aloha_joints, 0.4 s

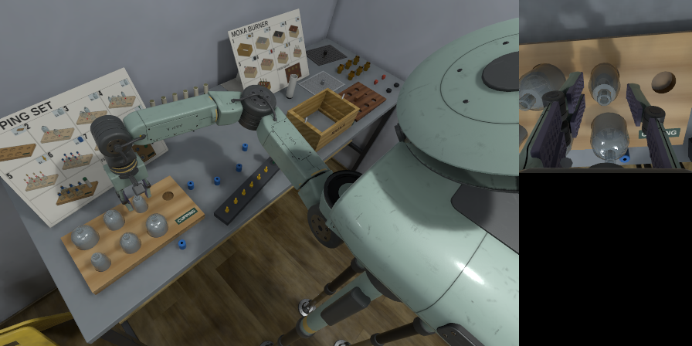R joints 12 102 -85 93 -78 94 -95, 664 310 902, 0 0 -100, -6 -100 0, 46. Torso joints 618. Base. Camera 164 408 1610, 39 -48 -79, -68 -73 11
[0.214, 1.785, -1.492, 1.623, -1.355, 1.635, -1.652, 0.39, 0.618, 0.000, 0.000, 0.000]

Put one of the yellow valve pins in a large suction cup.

[0.341, 1.839, -1.394, 1.783, -1.275, 1.678, -1.593, 0.19, 0.618, 0.000, 0.000, 0.000]
